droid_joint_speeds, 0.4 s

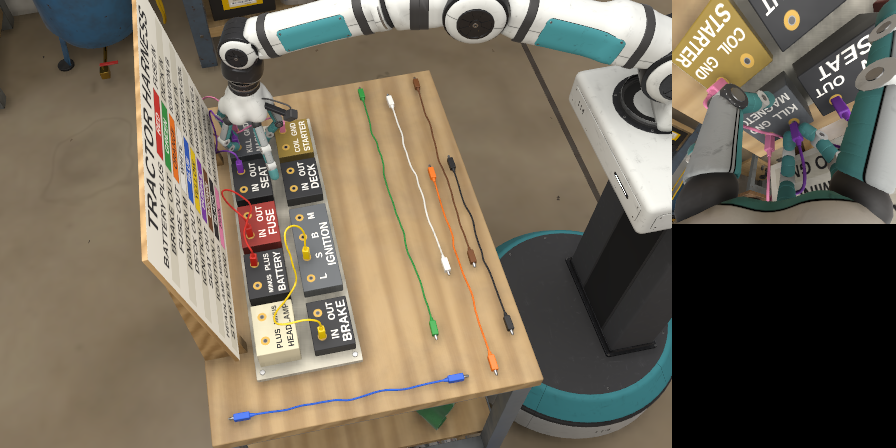R joints 16 67 43 2 65 -17, 789 -204 84, 9 0 -100, 100 0 9, 47, tips 0 -32 147, 113 -37 129, 12 29 145, -11 29 144, -113 -36 129. Torso joints 745. Base. Camera 731 748 1171, -6 -55 -84, -98 18 -5

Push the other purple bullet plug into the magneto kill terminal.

[0.01, -0.07, 0.15, 0.00, -0.07, -0.01, 0.58, 0.000, -0.005, 0.000, 0.000, 0.000, 0.000, 0.020, 0.010, 0.005, -0.014, 0.015, 0.004, 0.000, 0.000, 0.000, 0.001, 0.000, 0.000, 0.000]
